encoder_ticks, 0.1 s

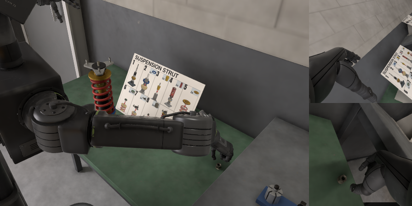R joints 86 42 -122 83 49 -63 112, 590 -326 68, 0 0 -100, 67 -75 0, 23, tips 13 15 104, 13 64 105, 5 36 62, -8 34 55, -18 32 50. L joints 127 107 -96 100 133 -66 -34, 400 451 462, 41 -43 -81, -71 41 -57, 81, tips 13 10 103, 18 -89 104, 3 -90 105, -11 -90 102, -24 -88 86. Torso joints 680. Base. Camera -37 -694 835, 51 63 -59, 78 -63 0
3031,2526,659,2987,2606,1336,3321,23,13,15,104,13,64,105,5,36,62,-8,34,55,-18,32,50,3493,3269,959,3191,3563,1303,1659,81,13,10,103,18,-89,104,3,-90,105,-11,-90,102,-24,-88,86,680,0,0,2048

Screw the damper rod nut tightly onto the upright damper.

2986,2482,667,2917,2603,1359,3328,23,13,13,104,13,64,105,5,36,62,-8,34,56,-18,32,50,3493,3269,959,3191,3563,1303,1659,81,13,10,103,18,-89,104,3,-90,105,-11,-90,102,-24,-88,86,680,0,0,2048
